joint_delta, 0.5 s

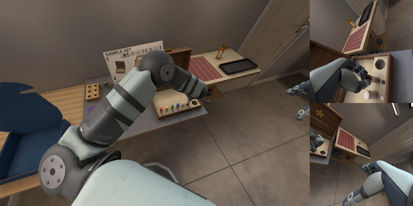R joints 160 52 56 111 77 -16 -35, 458 -279 383, -1 0 -100, 100 0 -1, 81, tips 13 -10 103, 18 89 104, 3 90 105, -11 90 102. L joints 118 -16 32 79 39 -1 13, 590 -4 96, 0 3 -100, -100 -9 0, 10, tips 14 -25 104, 21 -49 105, 6 -47 105, -9 -36 47. Torso joints 788. Base. Head 24 55. Camera 120 27 650, 52 23 -82, 41 -91 0

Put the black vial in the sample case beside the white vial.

R500500500499500500500500 L458511517481521529477503t500501500i500499500m500499500r500501500
